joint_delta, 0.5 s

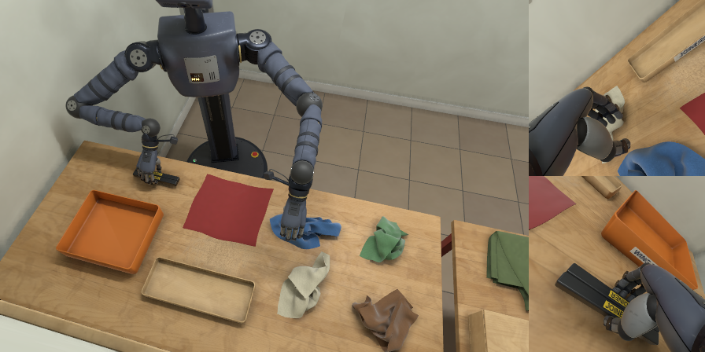R joints 32 63 -66 137 16 -89 91, 393 -249 25, 0 0 -100, 93 -36 0, 34, tips 14 21 124, 21 70 125, 5 71 126, -13 71 122, -28 66 109. L joints 78 32 -68 53 73 -59 -2, 748 252 164, 0 0 -100, -94 35 0, 33, tips 15 -23 125, 21 -71 126, 4 -71 126, -12 -71 121, -28 -74 109. Torso joints 683. Base. Camera 1194 135 1219, -53 5 -85, 11 99 -1

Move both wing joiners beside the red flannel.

R571367509440527412461485t501531490i500483496m500491497r501495499l499500500 L500501500501500500501500t500500500i500500500m500500500r500500500l500500500
